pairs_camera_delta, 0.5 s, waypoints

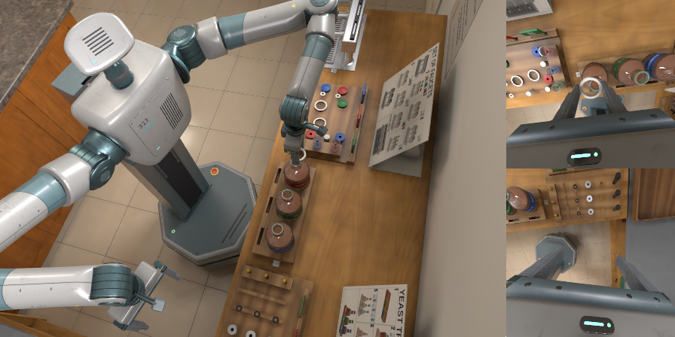R -242 341 956, 14 44 89, -52 80 -31, 128. L 154 -50 1271, 15 44 89, -28 88 -39, 52. Base. Camera 1345, -14 -44 -89

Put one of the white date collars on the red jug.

R: position x=+0 y=-1 z=+0 rotation rx=-0.1 ry=+0.1 rz=+0.0 | L: position x=-9 y=+19 z=+11 rotation rx=-0.3 ry=-0.2 rz=+0.2 grip=-10 | base forward=+0 left=+0 turn_left=+0.0
